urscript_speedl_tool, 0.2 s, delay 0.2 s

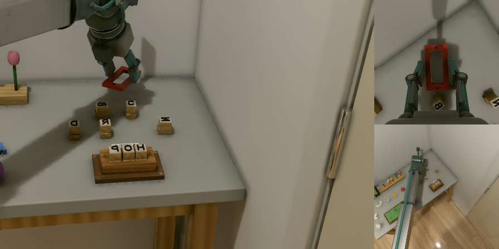R -91 546 1080, 16 88 45, 94 0 -35, 43. Camera 605, 4 52 85, 100 -7 0

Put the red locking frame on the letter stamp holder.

speedl(in_tool([-0.150, 0.154, -0.087, -0.42, -0.08, 0.83]), a=5)
rq_move(173)
